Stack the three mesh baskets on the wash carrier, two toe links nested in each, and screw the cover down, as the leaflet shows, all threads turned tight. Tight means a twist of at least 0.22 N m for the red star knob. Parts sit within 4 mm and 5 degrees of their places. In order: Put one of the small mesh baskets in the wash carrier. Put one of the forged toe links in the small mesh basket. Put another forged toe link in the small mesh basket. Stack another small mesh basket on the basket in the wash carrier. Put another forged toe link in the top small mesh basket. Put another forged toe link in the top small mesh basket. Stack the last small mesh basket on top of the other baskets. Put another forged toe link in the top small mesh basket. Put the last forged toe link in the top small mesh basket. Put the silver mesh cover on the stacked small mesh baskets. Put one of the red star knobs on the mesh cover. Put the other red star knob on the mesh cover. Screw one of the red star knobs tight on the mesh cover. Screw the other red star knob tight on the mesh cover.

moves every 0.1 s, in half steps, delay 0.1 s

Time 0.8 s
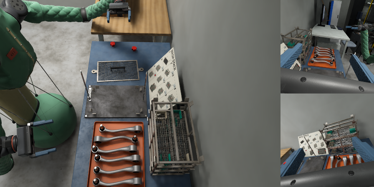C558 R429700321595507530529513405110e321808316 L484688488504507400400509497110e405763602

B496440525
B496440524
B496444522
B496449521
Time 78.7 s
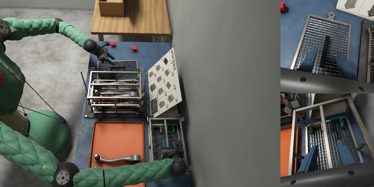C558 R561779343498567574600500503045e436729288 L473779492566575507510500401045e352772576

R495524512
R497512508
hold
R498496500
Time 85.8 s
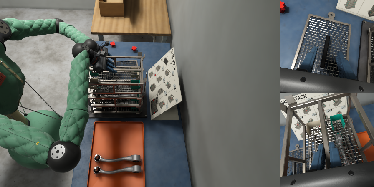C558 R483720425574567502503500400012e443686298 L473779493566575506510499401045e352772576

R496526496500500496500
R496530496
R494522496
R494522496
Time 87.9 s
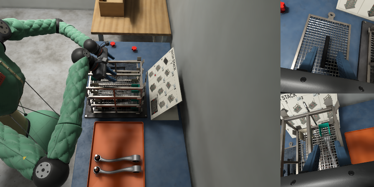C558 R484718404565576503505500400034e432686276 L473778493566575506510499401045e352772576

R504526398499498520500
R502536404499496520500
R502546406497496522500
R502558410497498522500e453526445
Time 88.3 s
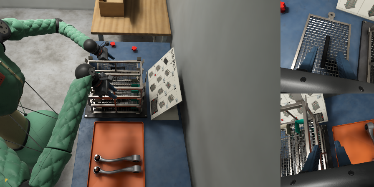C558 R485725383552585504508500400034e419691259 L472778493566574506510499401045e352772576

R501566416497498520500
R499568422497498520500
R499570420497498520500
R501570420497496520500
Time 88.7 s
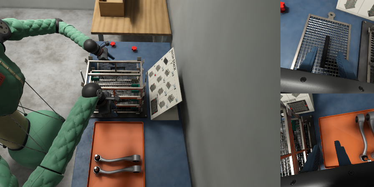C558 R486738367540592503510500400034e412695251 L473778493566575506510499401045e352772576

R499570422497496520500
R499570420497498520500e470518476
R499568422499498520500
R501566422499496520500
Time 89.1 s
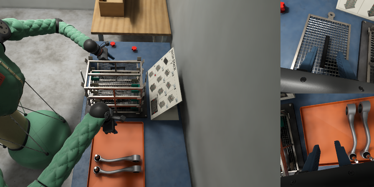C558 R486754350525597502512499401034e403701243 L473778492566575506510500401045e352772576

R501566424497496520500
R499564426497498520500
R498564428497498518500
R498552438497498516500
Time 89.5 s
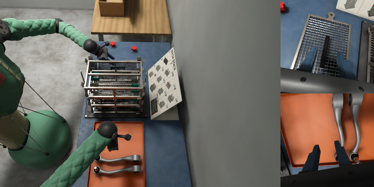C558 R487769333510600502515500401034e396705239 L473778492566575507510500401045e352772576

R499538454497498512500
R500520474498498506500
R499508490
R498498500
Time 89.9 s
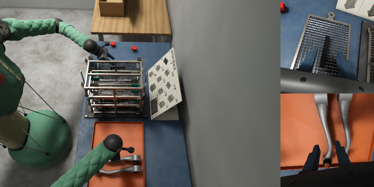C558 R487779322500600500516500401034e394708237 L473778492566575507510500401045e352772576

hold
hold
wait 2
R498496504
hold
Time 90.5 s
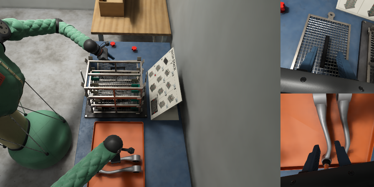C558 R487779322500600500516500401034e394708237 L473778492566575507510500401045e352772576

R498496504
hold
hold
R496518500e513502509
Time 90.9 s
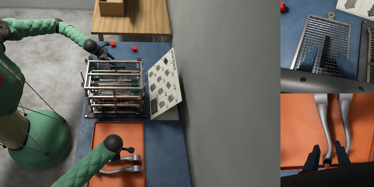C558 R487779322500600500516500401034e394708237 L473778492566575507510500401045e352772576

R496544500500502502500
R498558500
R498560500
R498552498
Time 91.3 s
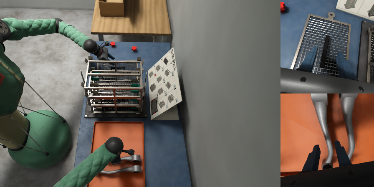C558 R487789322499600500515501401034e395710238 L473778492566575507510500401045e352772576

R498542498
R498536500
R496532502
R498518502
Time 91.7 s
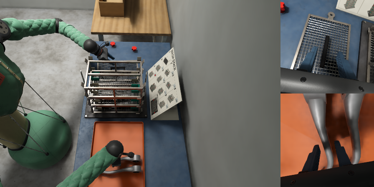C558 R487799322499600500515501401034e396714239 L473778492566574507510500401045e352772576

hold
hold
R498496500498500500466
hold
R498498502
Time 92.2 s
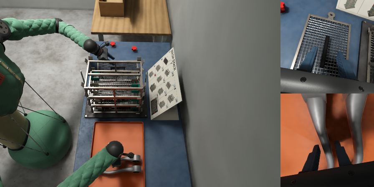C558 R487801322499600500515500401034e396715239 L473778492566575507510500401045e352772576

hold
hold
hold
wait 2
R498472500
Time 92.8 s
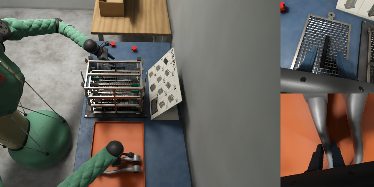C558 R487801322499600500515500401019e396715239 L473778492566575507510500401045e352772576

R498444502e504480500
R499414510e508470502
R495398520
R496396536
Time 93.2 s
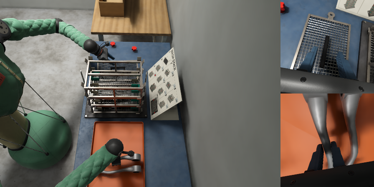C558 R487791323499600500515500401019e396711239 L473778492566575507510500401045e352772576

R495400552
R496406564500498500500
R494412570
R495410574e550472539
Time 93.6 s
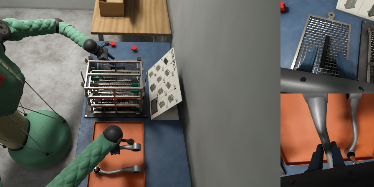C558 R486769334499600500516500401019e402704242 L473778492566575507510500401045e352772576

R492412573e551470541
R492412571e548472539
R492414571500498500500e549474543 Le504502498
R494414572e549470545
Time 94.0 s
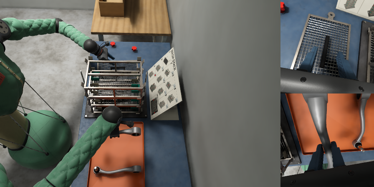C558 R485750350500600500516500401019e411697250 L473778492566575506510500401045e352771576

R494416570e549470549
R494414570e547470549
R492410573e547464553
R492414571500498500500
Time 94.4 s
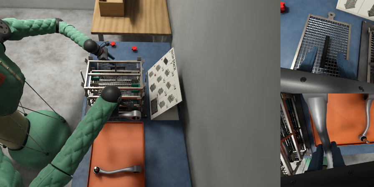C558 R484735364499600499517500401019e418692257 L473778493566575507510500401045e352772577

R492414573
R493422579
R493434585
R492448597502498500500
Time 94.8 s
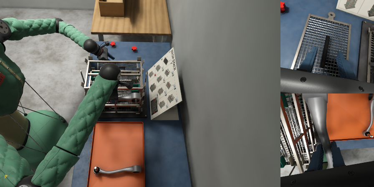C558 R483718379499600499517499402019e426683269 L473778493566575507510500401045e352772577

R492468601e549480581
R490484599
R491494589
R492506569
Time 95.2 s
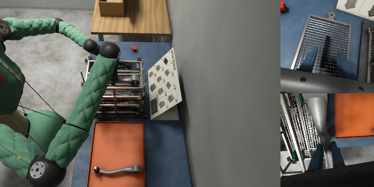C558 R481711401499600500518500402019e436678285 L473779493566575506510499401045e352772577

R495510544
R497506518
hold
hold
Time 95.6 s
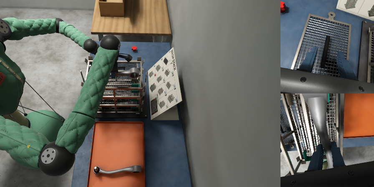C558 R481714412499600500518500402019e441678294 L473779493566575506510499401045e352772576

hold
hold
hold
R498496496
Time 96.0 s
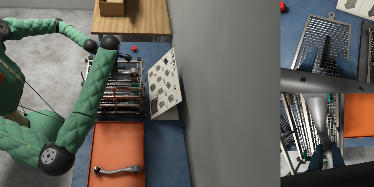C558 R481714412499600500518500402019e441678294 L473778493566575506510499401045e352772577

R496496494
R496494494
hold
hold
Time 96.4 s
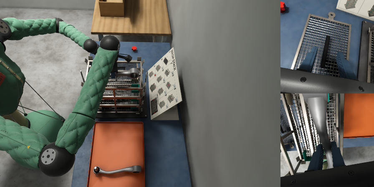C558 R480714412499600500518500402019e440678294 L473779493566575506510499401045e352772577

hold
R500518498
R502540498
R500560498
